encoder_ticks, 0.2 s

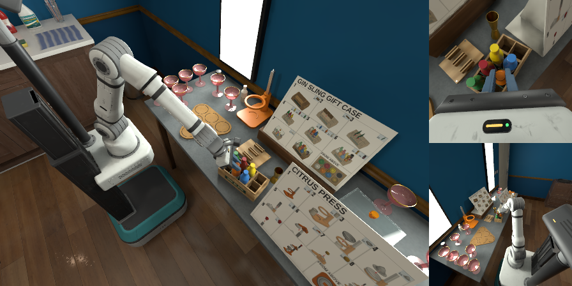R joints 62 21 112 40 15 -52, 376 -512 123, 41 -43 -81, -72 -69 0, 20. Torso joints 400. Base. Camera 9 -796 857, 40 47 -79, 77 -64 0
2751,2288,3328,2508,2213,1455,20,400,0,0,2048

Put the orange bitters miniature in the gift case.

2752,2292,3333,2534,2207,1427,0,401,0,0,2048
